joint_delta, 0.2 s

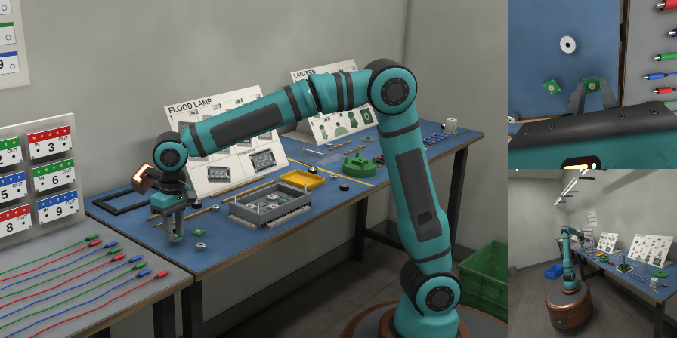R joints -47 12 98 0 69 44, 536 519 33, 0 0 -100, -6 100 0, 27. Base. Camera -509 1401 730, 62 -70 -36, -75 -66 1

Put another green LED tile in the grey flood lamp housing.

R512471477500551488473
